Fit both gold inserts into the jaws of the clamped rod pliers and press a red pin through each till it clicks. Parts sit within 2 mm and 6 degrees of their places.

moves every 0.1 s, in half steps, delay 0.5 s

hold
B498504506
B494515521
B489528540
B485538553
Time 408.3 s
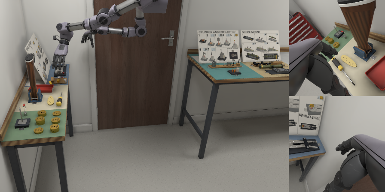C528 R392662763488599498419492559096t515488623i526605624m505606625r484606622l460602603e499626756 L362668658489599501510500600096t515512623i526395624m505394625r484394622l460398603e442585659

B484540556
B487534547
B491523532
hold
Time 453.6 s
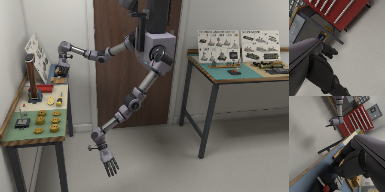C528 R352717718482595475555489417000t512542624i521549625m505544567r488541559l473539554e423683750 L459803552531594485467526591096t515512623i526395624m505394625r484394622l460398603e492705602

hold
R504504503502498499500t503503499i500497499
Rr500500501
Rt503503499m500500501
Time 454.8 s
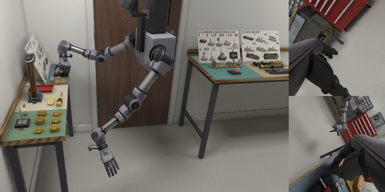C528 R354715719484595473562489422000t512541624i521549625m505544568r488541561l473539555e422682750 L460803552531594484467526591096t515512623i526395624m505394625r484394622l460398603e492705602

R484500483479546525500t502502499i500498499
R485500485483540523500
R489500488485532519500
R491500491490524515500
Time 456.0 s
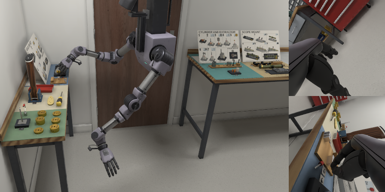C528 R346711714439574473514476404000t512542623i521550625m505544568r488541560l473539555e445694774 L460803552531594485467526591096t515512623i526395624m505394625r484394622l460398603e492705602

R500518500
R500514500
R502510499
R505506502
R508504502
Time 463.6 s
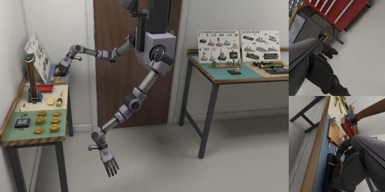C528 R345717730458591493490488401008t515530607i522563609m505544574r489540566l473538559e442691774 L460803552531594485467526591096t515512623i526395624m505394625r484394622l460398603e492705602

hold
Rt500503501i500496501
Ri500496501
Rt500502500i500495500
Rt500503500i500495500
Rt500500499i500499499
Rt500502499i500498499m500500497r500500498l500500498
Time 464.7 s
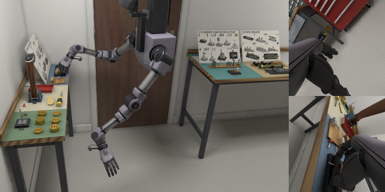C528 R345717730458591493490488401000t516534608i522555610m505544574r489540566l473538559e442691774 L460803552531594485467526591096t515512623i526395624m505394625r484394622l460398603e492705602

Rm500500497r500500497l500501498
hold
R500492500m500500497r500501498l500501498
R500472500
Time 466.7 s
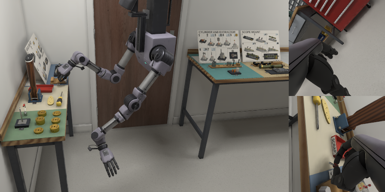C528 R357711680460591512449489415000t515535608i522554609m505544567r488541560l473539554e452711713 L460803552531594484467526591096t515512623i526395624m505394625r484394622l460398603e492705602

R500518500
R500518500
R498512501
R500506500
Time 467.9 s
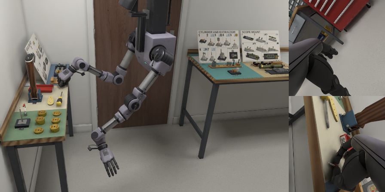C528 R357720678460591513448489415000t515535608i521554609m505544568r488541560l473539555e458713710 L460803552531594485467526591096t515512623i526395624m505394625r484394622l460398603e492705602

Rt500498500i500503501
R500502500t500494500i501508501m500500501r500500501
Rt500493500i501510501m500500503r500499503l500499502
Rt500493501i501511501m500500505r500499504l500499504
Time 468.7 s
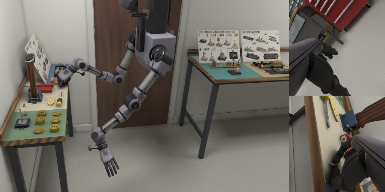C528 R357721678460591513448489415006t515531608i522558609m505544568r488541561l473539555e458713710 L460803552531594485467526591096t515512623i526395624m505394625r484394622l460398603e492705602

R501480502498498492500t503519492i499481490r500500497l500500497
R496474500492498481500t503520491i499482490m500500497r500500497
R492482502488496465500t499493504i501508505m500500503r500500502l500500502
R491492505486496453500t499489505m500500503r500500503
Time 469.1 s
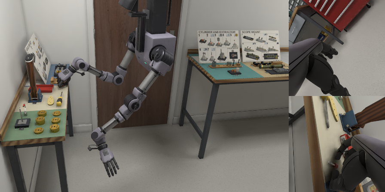C528 R357720678460591513448489415013t515527608i523566610m505544574r489540565l473538559e457713710 L460803552531594484467526591096t515512623i526395624m505394625r484394622l460398603e492705602

R489494506484496445500
R489496506482496441500t499495502
R491496505480498441500
R492498506483500446500
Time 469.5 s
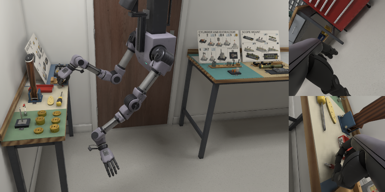C528 R358717678469594510448491415000t517541603i521552603m505544571r489540563l473538557e453711711 L460803552531594484467526591096t515512623i526395624m505394625r484394622l460398603e492705602

R494498506486502453500
R495500503490502464500
R496500502491502475500
R498500501495502487500
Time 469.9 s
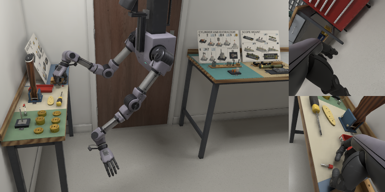C528 R357717679507600498449502414009t516530608i522563610m505544574r489540566l473538560e437702718 L460803552531594485467526591096t515512623i526395624m505394625r484394622l460398603e492705602

hold
R500500500500500500500
hold
hold
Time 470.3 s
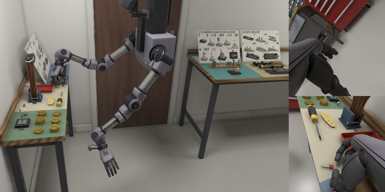C528 R357716679537592489450510414009t515529609i522563610m505544574r489540566l473538560e426691721 L460803552531594484467526591096t515512623i526395624m505394625r484394622l460398603e492705602

R504504495500496500500
R512508489500490500500
R516514487500488500500
R510520493
R504522498
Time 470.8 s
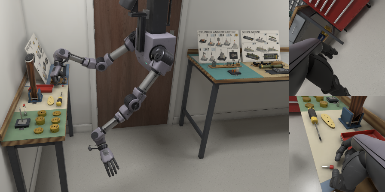C528 R357716679540591488450510414009t515529609i522563610m505544574r489540566l473538560e425689721 L460803552531594484467526591096t515512623i526395624m505394625r484394622l460398603e492705602

R500520500
R500514500
hold
hold
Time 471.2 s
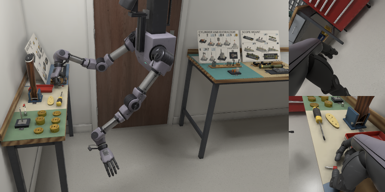C528 R359718678541591490455510411009t515529609i522563610m505544574r489540566l473538560e425690720 L460803552531594484467526591096t515512623i526395624m505394625r484394622l460398603e492705602

Rt500503500i500498500
Rt500506500i500495500
hold
Ri500495500
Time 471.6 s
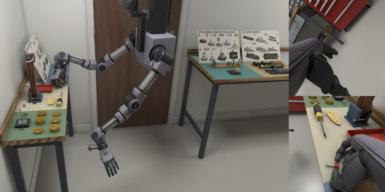C528 R359721678541591490456510411009t516529609i522563609m505544574r489540566l473538560e426690720 L460803552531594485467526591096t515512623i526395624m505394625r484394622l460398603e492705602

Ri500495500
Rt499502500i499495500
Rt499498500i500499500
Rt500500499i500499499m500500499r500500499l500500499
Rt500502499i500499498m500500497r500500497l500500497
Rt500504499i500497499
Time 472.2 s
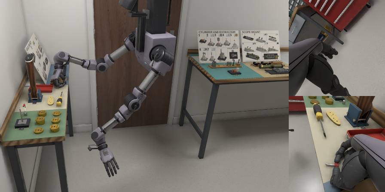C528 R359721678541591490456510411001t516535608i522558609m505544574r489540566l473538560e426690720 L460803552531594485467526591096t515512623i526395624m505394625r484394622l460398603e492705602

Rm500500497r500500497
Rm500500497r500500497l500500498
Ri500497499m500500497l500500498
R500498500m500500497r500501498l500500498
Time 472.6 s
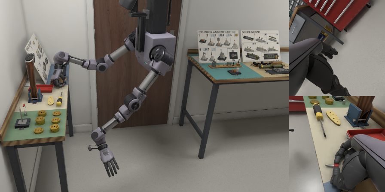C528 R359721678541591490456510411000t516534608i522555609m505544574r489540566l473538560e426690720 L460803552531594484467526591096t515512623i526395624m505394625r484394622l460398603e492705602

R500480500m500500497r500501498l500501498
R499462503502498504500
R492452518502494517500t501502500i500498499m500501500
R484456534505488531500m500500501r500500501
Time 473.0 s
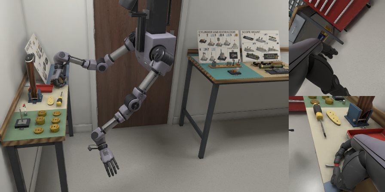C528 R359721678541591490456510411000t516535608i522554609m505544570r489540562l473538557e426690720 L460803552531594484467526591096t515512623i526395624m505394625r484394622l460398603e492705602

R479468550507484544500t501502499l500500501
R477478560508482553500
R476484565505480556500
R474486566505482556500
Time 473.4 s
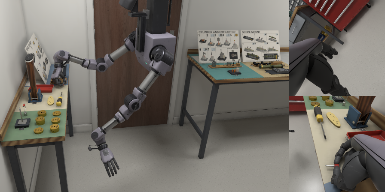C528 R359718678540591491456510411000t515535608i522554609m505544566r488541559l473539554e425690720 L460803552531594485467526591096t515512623i526395624m505394625r484394622l460398603e492705602

R472486567504484559500
R472488567500486559500
R472490567497486558500
R471490570496488561500
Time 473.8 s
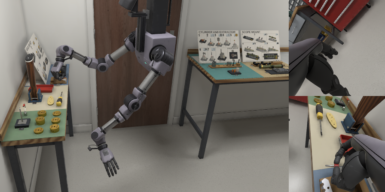C528 R354711687513599498463503407000t516535608i522554610m505544567r488541560l473539554e427693726 L460803552531594485467526591096t515512623i526395624m505394625r484394622l460398603e492705602

R471488570493490560500
R470490571492490561500
R470492571489492560500t501503499i500497498
R469492566487494557500t501504499l500500499
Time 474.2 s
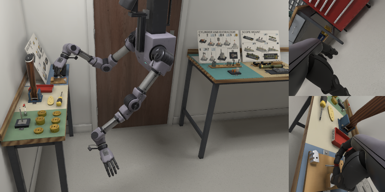C528 R347708701472596500476492403000t516535608i522554610m505544567r488541560l473539555e434698742 L460803552531594485467526591096t515512623i526395624m505394625r484394622l460398603e492705602

R472494558487496548500r500500499
R476498549490498537500m500500499
R485508531493500524500
R492516515496502514500t501502499i500497499
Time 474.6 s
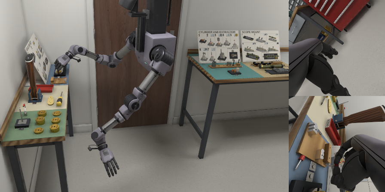C528 R340704715434575493490482402000t516535608i522554610m505544567r488541560l473539555e444697766 L460803552531594485467526591096t515512623i526395624m505394625r484394622l460398603e492705602

Rm500500501r500500501
R500506500l500500501
hold
hold
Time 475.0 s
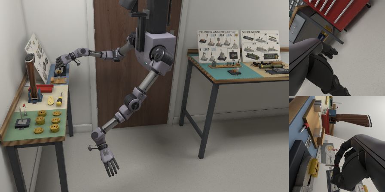C528 R333702727413548485501472404000t516536608i522554609m505544567r488541559l473539554e450690782 L460803552531594485467526591096t515512623i526395624m505394625r484394622l460398603e492705602

hold
R503502501
R503504501
R501506502
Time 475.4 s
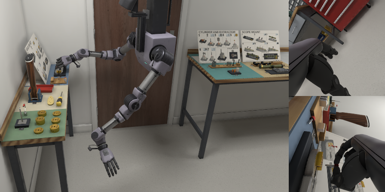C528 R332704729410542485502471404000t516535608i522554610m505544567r488541560l473539554e451690783 L460803552531594484467526591096t515512623i526395624m505394625r484394622l460398603e492705602

R500506500
R500506500
R500506500
R500506500
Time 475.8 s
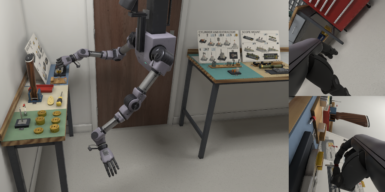C528 R332704729410542485502471404000t516535608i522554610m505544567r488541560l473539555e451690783 L460803552531594484467526591096t515512623i526395624m505394625r484394622l460398603e492705602

hold
hold
hold
R500502500t500504499i499496498
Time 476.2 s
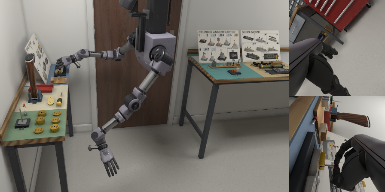C528 R332705729410542485502471404000t516535608i522554610m505544567r488541560l473539555e452690783 L460803552531594484467526591096t515512623i526395624m505394625r484394622l460398603e492705602

R500504500t501505498m500500499r500500499l500500499
R500506500i500495497m500501498r500501498l500501498
R500506500t501505498m500500497
R500508500m500501498r500501498l500501498
R500508500
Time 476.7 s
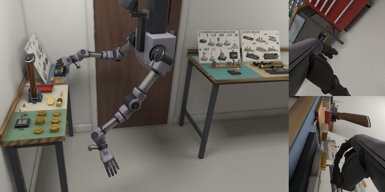C528 R332706729410542485502471404000t516535608i522554610m505544567r488541560l473539555e452690783 L460803552531594485467526591096t515512623i526395624m505394625r484394622l460398603e492705602

R500510500t501505498m500500499
R501510502t502506498i500494497m500500499r500500499l500500499
R501510502t502507497i499493496
R503510501t502508496i499492495m500500499
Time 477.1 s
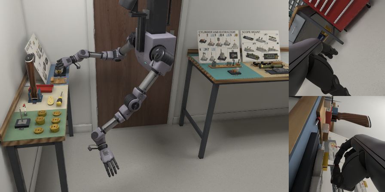C528 R332707729410542485502471404000t516535608i521554609m505544566r488542558l472540553e452691783 L460803552531594485467526591096t515512623i526395624m505394625r484394622l460398603e492705602

R502506499t502509496i499491494r500501499
Rt503510496i499490494
hold
hold
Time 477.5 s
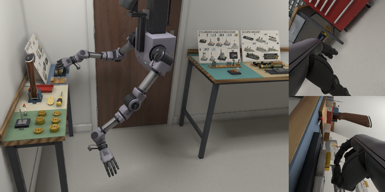C528 R332708729410542485502471404000t515536608i521554609m505545564r488542557l472540552e452691782 L459803552531594484467526591096t515512623i526395624m505394625r484394622l460398603e492705602

Rt502505498i500495497
Rt500499500i500499500
Ri500501500
Rt500499500
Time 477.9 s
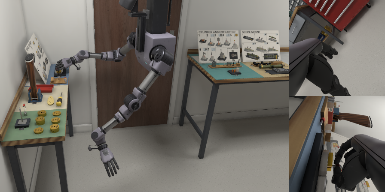C528 R332709729410542485502471404000t515537608i521554610m505545563r488543556l472540551e452692782 L460803552531594484467526591096t515512623i526395624m505394625r484394622l460398603e492705602

Rt500499500i500501500
R500500500498498501500t500498500i500501500
Rt500494500i500506499m500500501r500500501
R498500501500500500500t501493500i501508500m500499505r500498504l500499504
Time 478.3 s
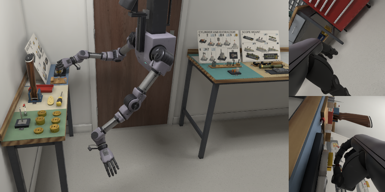C528 R332709729410542485502471404000t515537608i522554610m505545563r488543556l472540551e452692782 L460803552531594484467526591096t515512623i526395624m505394625r484394622l460398603e492705602

Rt501496500i501506500m500498507r500499505l501498505
Rt501499500m500499507r500499505l501498506
Rm500500506r500499505l500499504
Rr500499504l500500503
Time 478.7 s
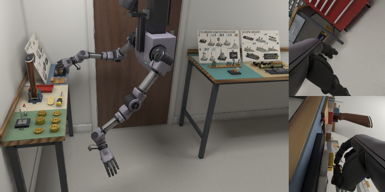C528 R333709729411542485502470405001t514535608i522556610m505545563r488543556l472540551e452691782 L460803552531594484467526591096t515512623i526395624m505394625r484394622l460398603e492705602

R501490497502500499500r500498504l500500502
R500474496503498496500m500500501r500499502
R499470489509496491500
R497480481518494483500
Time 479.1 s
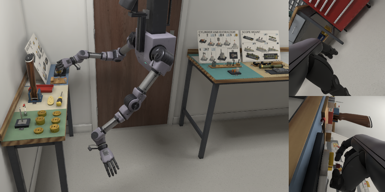C528 R332709729411542485502470405009t515529608i522563610m505543570r488542561l473538556e452691782 L460803552531594484467526591096t515512623i526395624m505394625r484394622l460398603e492705602

R498492479523494479500
R499496480518494483500
R499498489510498490500
R501500497506500494500
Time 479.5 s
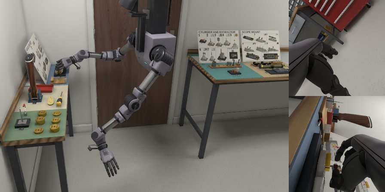C528 R332707729411543485502471404009t515529608i522563610m505543573r489540566l473538559e451691782 L460803552531594484467526591096t515512623i526395624m505394625r484394622l460398603e492705602

hold
hold
hold
R500504500
